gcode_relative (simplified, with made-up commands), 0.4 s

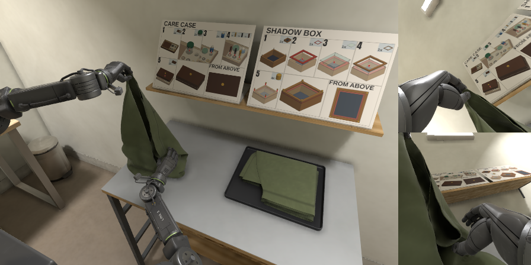R 670 -16 120, 82 55 -17, 53 -60 60, 46, tips 12 10 105, 18 69 105, 4 69 106, -10 70 102, -23 71 92. L 676 93 451, 69 10 -72, -71 -10 -70, 0, tips 18 -45 99, 18 -54 106, 3 -46 104, -11 -44 102, -23 -46 92. Base. Camera 71 -469 782, 72 34 -60, 40 -91 -3

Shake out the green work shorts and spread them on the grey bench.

T1 G91 G1 X1.9 Y4.9 Z2.9 A0.0 B0.0 C0.0 S44.8
T1 M100 (thumb) -0.1 1.7 0.0
T1 M100 (index) 0.0 -1.3 0.0
T1 M100 (ring) 0.0 -1.2 0.0
T1 M100 (little) 0.0 -1.0 0.0
